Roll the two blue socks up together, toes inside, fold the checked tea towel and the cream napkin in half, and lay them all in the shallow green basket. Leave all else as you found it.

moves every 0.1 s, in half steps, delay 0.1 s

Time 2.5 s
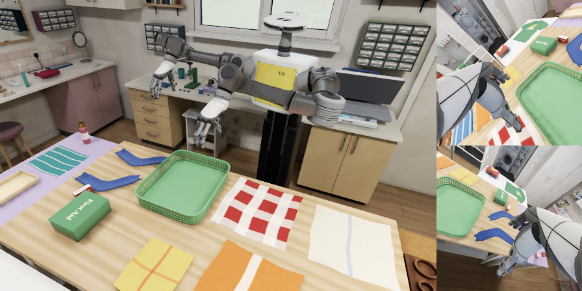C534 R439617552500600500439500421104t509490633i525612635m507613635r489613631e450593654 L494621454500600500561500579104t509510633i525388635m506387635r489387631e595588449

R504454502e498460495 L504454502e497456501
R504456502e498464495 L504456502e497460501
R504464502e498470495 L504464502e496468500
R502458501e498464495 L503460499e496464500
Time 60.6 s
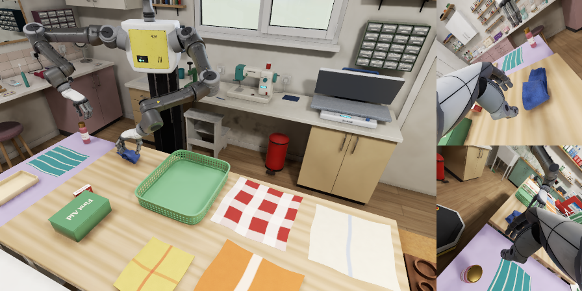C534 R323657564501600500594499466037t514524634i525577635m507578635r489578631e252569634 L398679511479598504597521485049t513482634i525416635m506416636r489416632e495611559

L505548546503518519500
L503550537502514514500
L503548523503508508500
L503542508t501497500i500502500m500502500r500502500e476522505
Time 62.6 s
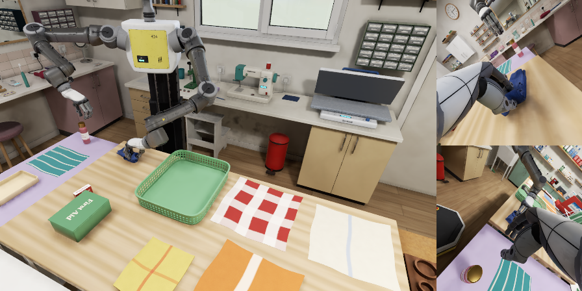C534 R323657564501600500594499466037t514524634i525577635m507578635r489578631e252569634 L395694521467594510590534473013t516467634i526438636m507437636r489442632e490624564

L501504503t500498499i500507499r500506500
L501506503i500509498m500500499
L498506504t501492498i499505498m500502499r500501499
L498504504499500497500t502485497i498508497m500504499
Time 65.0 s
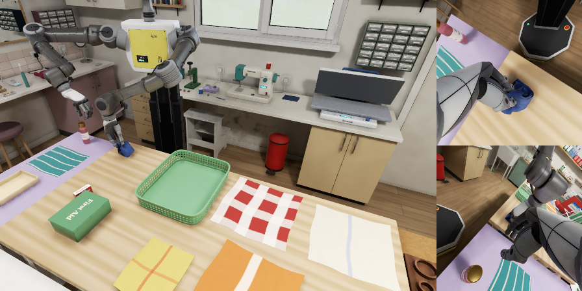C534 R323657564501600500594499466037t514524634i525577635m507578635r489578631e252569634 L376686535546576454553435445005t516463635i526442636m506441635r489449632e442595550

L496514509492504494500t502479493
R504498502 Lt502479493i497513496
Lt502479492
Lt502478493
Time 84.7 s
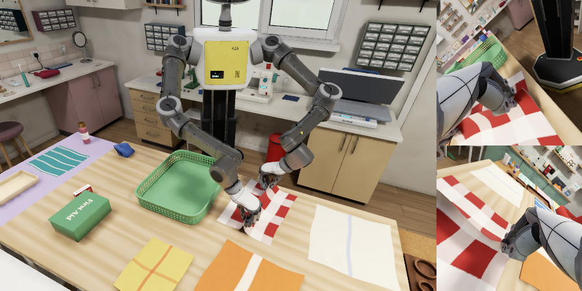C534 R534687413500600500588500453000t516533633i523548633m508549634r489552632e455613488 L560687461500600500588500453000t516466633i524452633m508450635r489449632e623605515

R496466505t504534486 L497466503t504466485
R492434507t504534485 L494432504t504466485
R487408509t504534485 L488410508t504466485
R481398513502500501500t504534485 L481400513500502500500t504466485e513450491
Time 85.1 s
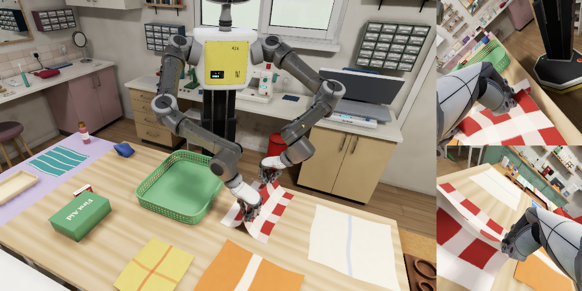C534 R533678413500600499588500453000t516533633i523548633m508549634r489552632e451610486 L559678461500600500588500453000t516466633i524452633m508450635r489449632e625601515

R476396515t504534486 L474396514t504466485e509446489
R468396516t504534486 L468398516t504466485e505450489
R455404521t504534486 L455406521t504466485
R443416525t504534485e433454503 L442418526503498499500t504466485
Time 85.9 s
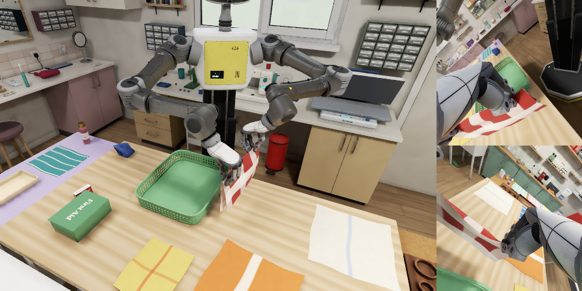C534 R511644422500600499589499454000t516533633i523548633m508549634r489552632e421593486 L536644470501600500589499454000t516466633i524452633m508450635r489449632e626584510

R405506530502494501500t504534485 L399504533499494502500t504466485e444510468
R412512528502494501500t504534485 L406512534499496502500t504466485
R432538524t504534485 L430536528t504466485
R458562516t504534486 L457562518499498502500t504466485
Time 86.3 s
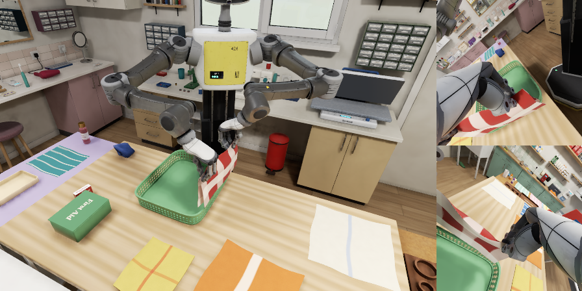C534 R490648428500600499591499458000t516533633i523548633m508549634r489552632e402593496 L513648478502600500591499457000t516466633i524452633m508450635r489449632e612587502

R477578512t504534486 L477578512t504466485
R485580509t504534486 L487582509t504466485
R476572515t504534485e495528515 L476574513t504466485e473544501
R459560523t504534485 L460560521t504466485
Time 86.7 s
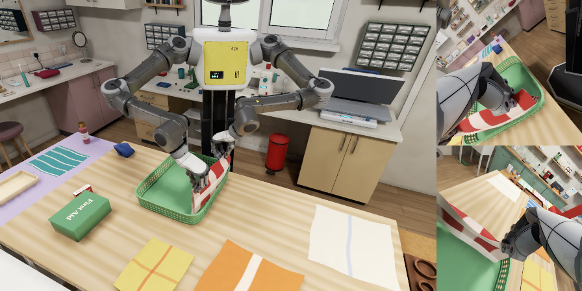C534 R486663430500600500591500458000t516533633i523548633m508549634r489552632e401599499 L509663479501600501591500458000t516466633i524452633m508450635r489449632e608596503

R446550528500500500500t504534485 L447552529t504466485
R441546533t504534486 L442546531t504466485
R440544530t504534486 L442544531t504466485
R443544529t504534485 L445546530t504466485
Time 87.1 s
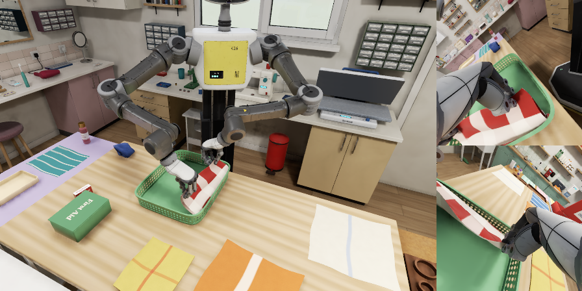C534 R474675435500600500591500458000t516533633i523548633m508549634r489552632e394602506 L497674485501600501591499458000t516466633i524452633m508450635r489449632e599603502

R445544530t504534485 L446546528t504466485
R443544529t504534485 L445544530t504466485
R443544529t504534486 L442544531t504466485
R443542529t504534486 L445544530t504466485
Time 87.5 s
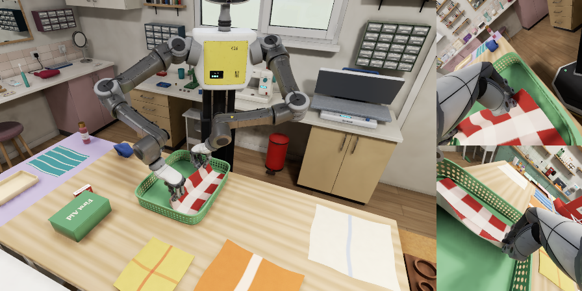C534 R461685441500600500591500458000t516533633i523548633m508549634r489552632e387604513 L484685491501600501591499458000t516466633i524452633m508450635r489449632e587611502

R454536525t504534485 L454536525t504466485
R462528520t504534486 L464528521t504466486e462518507
R478514514t503528490i498491495m498496497r500503500 L478514514t503472490i497509495m498504496r500497500e475508502
R490500508t501513497i501508502m499507500r500511501 L490500507t501487497i500492501m499493499r500488501e487502501
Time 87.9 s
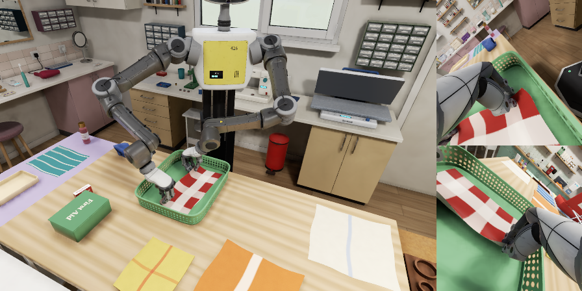C534 R451693445500600500591500458000t516533633i524548633m508549634r489552632e383606519 L474693495501600500591499458000t516466633i524452634m508450635r489448632e577617504

R498494505t500502500i502516502m500513500r500515500 L496494505t500499500i501484502m500487500r500485500e494498499
R498492505t500499501i499519502m499516501 L498494505t499503501i499482502m499487500
R496492505t499495502i499516501m499514501r500507499 L495494506t499506502i499485500m498487500r500493499
R494492504t500500501i499504500m499503500r500500499 L495492506t500501501i499496500m499497500r500500499
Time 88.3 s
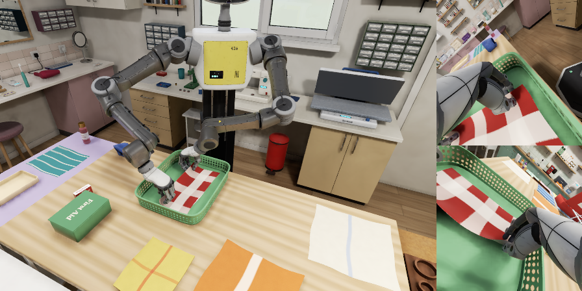C534 R450692446500600501591500458013t516535634i526564635m507565635r489566632e381605521 L472692496501600500591499458013t516465633i525435636m507436635r489434632e575617504

R496486505t500499500i499501500m500501500r500502500 L496486505t500501501i500498500m500498501r500498500
R497476507t499496500i500503500m500503500r500505500 L496476505t499504500i500497500m500496500r500495500
R495458506t499491500i500508500m500508500r500509500 L496460505t499508500i500492500m500492500r500491500
R495444506t499491500i500508500m500508500r500509500 L495444506t499508500i500492500m500492500r500491500
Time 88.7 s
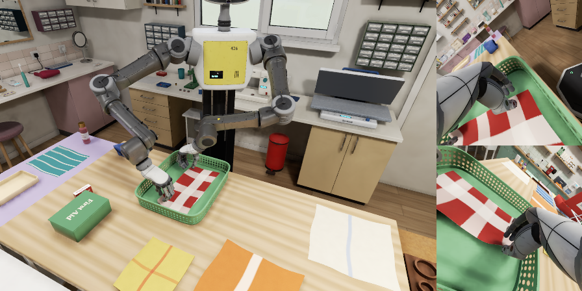C534 R448688447500600501591500458021t516532634i525570636m506570635r489570631e380603521 L471688497501600500591499458022t515468634i525430635m506430635r489430631e575616503

R496438505e487460501 L495436506
R498438505 L498438505
R508440501 L507442499
R521446496 L519446493i500501500r500501500
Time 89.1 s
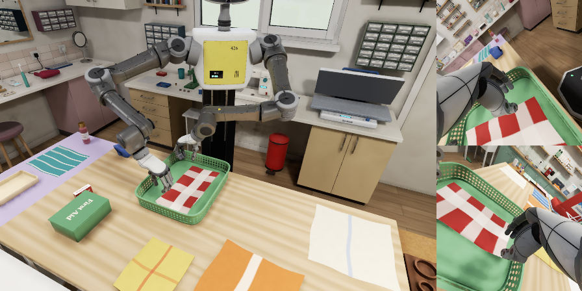C534 R448674447500600500591500458035t514525634i525576636m506576635r489577631e376593523 L470674497501600500591499458035t514475634i525423635m507424635r489422631e577608500

R545454483t499497500i500504500m500504500r500503500 L544456480t499504500i500497500m500497500r500497500
R571464475t499493500i500507500m500507500r500506500 L569466470t499507500i500494500m500493500r500494500
R589474468498500499500t498490500i500510500m500510500r500509500 L585476462501500503500t498510500i500490500m500490500r500490500
R597482465t498490500i500510500m500510500r500510500 L591482458t498510500i500490500m500490500r500490500
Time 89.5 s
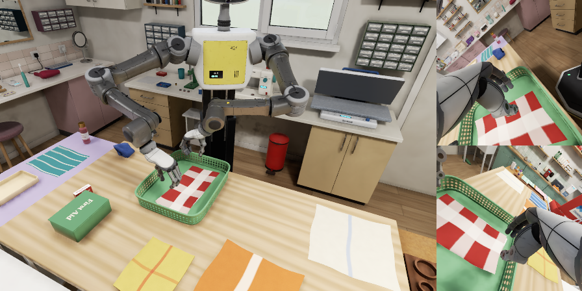C534 R458667443500600501591500458045t514521634i525581636m507581635r489582631e379593518 L481666492500600500591500458044t514479635i525419635m507419636r489418631e585604499

R595486464 L594488457e567478508
R595486464499500497500 L594488457
R595486464e572516443 L592486456t500501499
R597484465 L591486458
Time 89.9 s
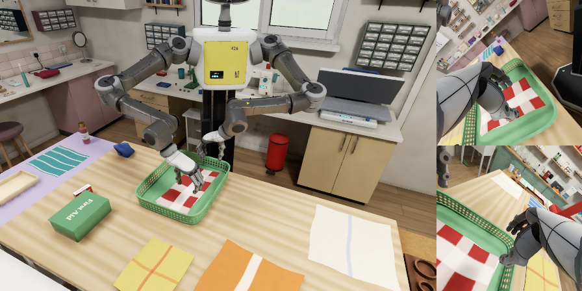C534 R479664434501600501591499458061t512513634i525589636m507590635r489590631e392598506 L501664482499600500591501458060t512488635i525411635m507411636r489410631e601600501

R597484465 L594488457502500501500
R597486465 L594488457
R597486465496500498500 L594488457
R594486466 L591488458
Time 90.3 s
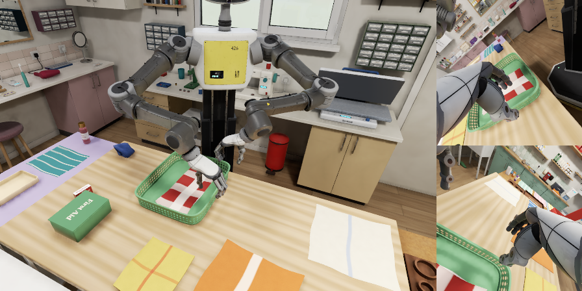C534 R503661425502600500591499458061t512512634i525589636m507590635r489590631e413601492 L524661471498600501591502458060t512488634i525411635m507411636r489410631e616596507

R589486468 L586486460e530482511
R581486471 L578488463e523482508
R565488477 L564490470500500500500
R549490483 L547492479
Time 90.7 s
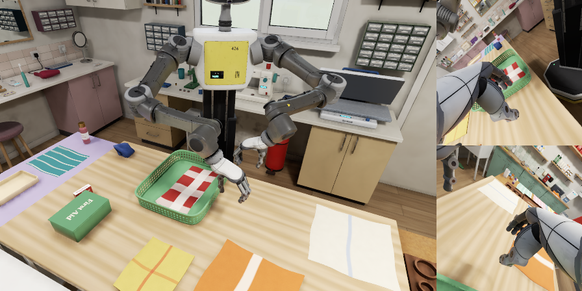C534 R519659419502600500591498459061t512512634i525589636m507590635r489590631e427601487 L539659463498600500591502458060t512488634i525411635m507411636r489410631e622593509

R526494492 L525494489
hold
R497498503
hold
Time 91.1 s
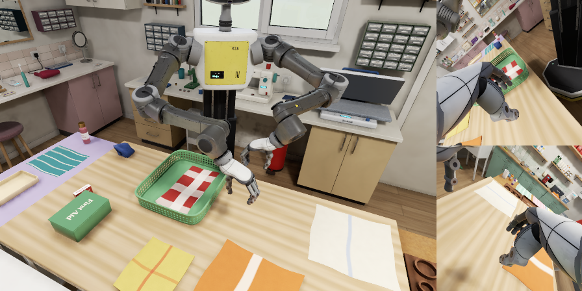C534 R524658417502600499591498458061t512512634i525589636m507590635r489590631e434601485 L544658461498600501591502458060t512488634i525411635m507411636r489410631e624592511

hold
B502504500
L501498503 B506511500
B511520500
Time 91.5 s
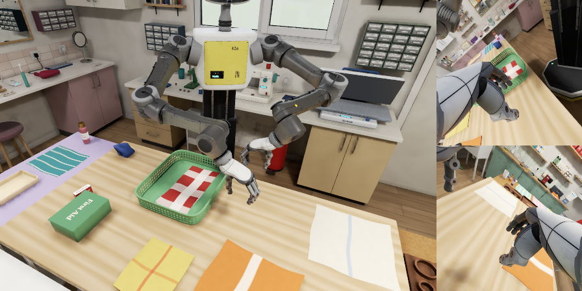C534 R526658416502600499591497458061t512512634i525589636m507590635r489590631e437601484 L546658460498600501591502458060t512488634i525411635m507411636r489410631e626592510

B515529500
B519537499
B522543499
B525549500
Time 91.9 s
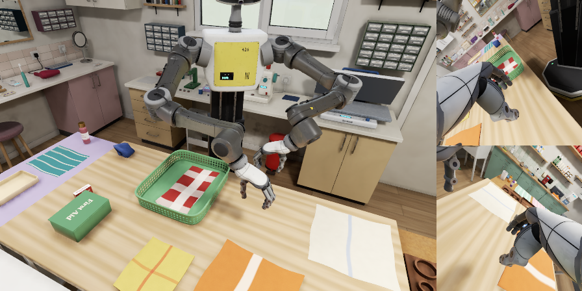C534 R540658411502600499591498458061t512512634i525589636m507590635r489590631e448601480 L560658455498600501591502458060t512488634i525411635m507411636r489410631e637592505

B528554500
B530557499
B531559499
B532561500
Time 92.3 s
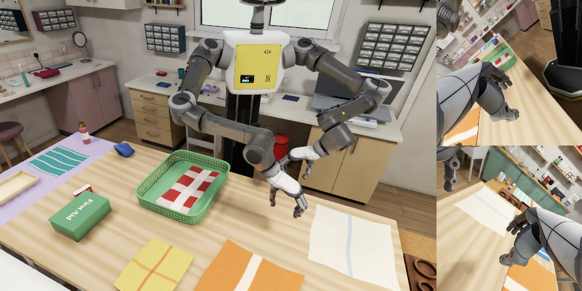C534 R564658401502600499591498458061t512512634i525589636m507590635r489590631e471601471 L584658445498600501591502458060t512488634i525411635m507411636r489410631e661592496

B532560500
B531559499
B529556499
B526551500
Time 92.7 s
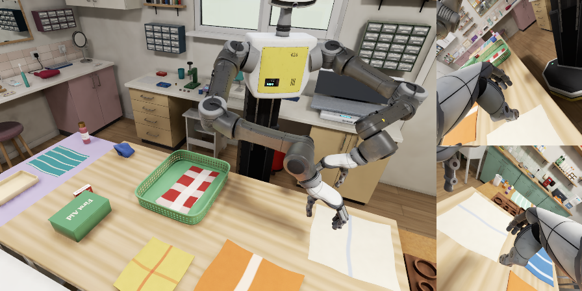C534 R592658390502600499591498458061t512512634i525589636m507590635r489590631e499601460 L612658434498600501591502458060t512488634i525411635m507411636r489410631e688592485

B523545500
B520539499
B517532500
B513524500
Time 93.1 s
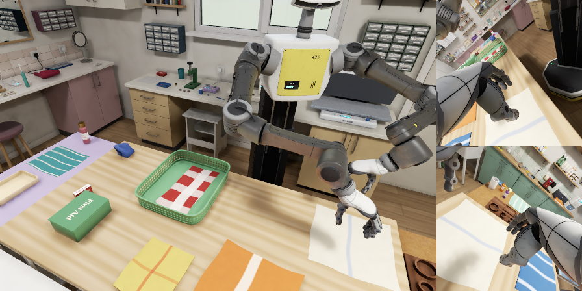C534 R613658382502600499591498458061t512512634i525589636m507590635r489590631e523601451 L634658426498600501591503458060t512488634i525411635m507411636r489410631e713592476

B508515500
B503507500
hold
hold
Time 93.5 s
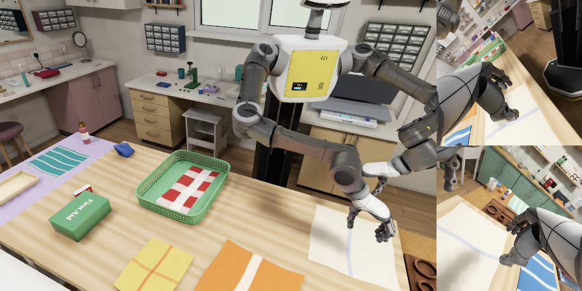C534 R618658381502600499591498458061t512512634i525589636m507590635r489590631e527601450 L638658425498600501591502458060t512488634i525411635m507411636r489410631e717592474

hold
hold
hold
hold
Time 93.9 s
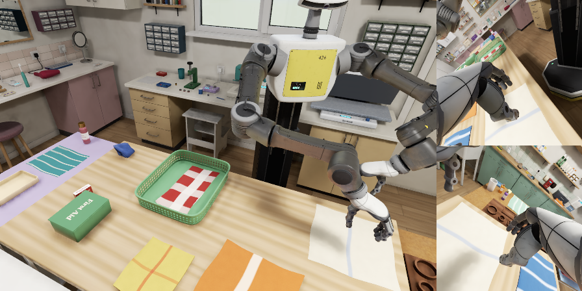C534 R617658381502600499591498458061t512512634i525589636m507590635r489590631e528601450 L637658425498600501591502458060t512488634i525411635m507411636r489410631e717592474

hold
hold
R499528497 L501528498
R500560491 L503560493
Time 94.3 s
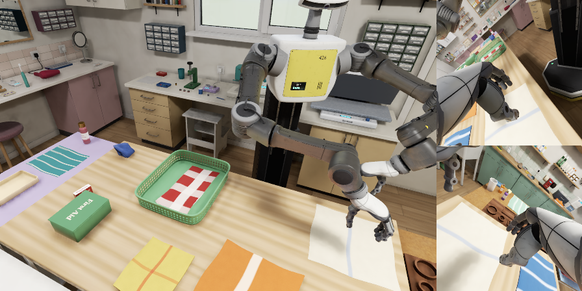C534 R617660381502600499591498458061t512512634i525589636m507590635r489590631e529602450 L637660425498600501591502458060t512488634i525411635m507411636r489410631e717594474

R502580486 L506580487
R500586485498502499500 L504586486
R501590487 L503590488e460546495
R500584489 L504586491498502499500e459542494
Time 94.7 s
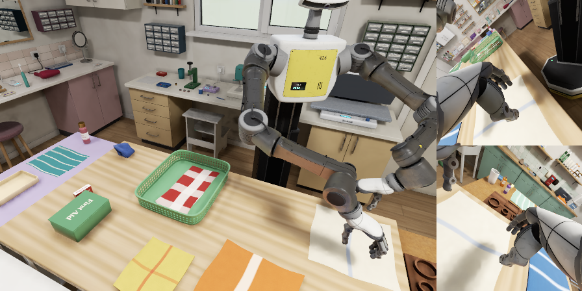C534 R618677377502600500590498457061t512512634i525589636m507590635r489590631e534608451 L638677422498600502591503458060t512488634i525411635m507411636r489410631e712602474

R499576493 L504574495e460540495
R499564497 L501562498
R500550500 L500552500
R498540504 L501542503
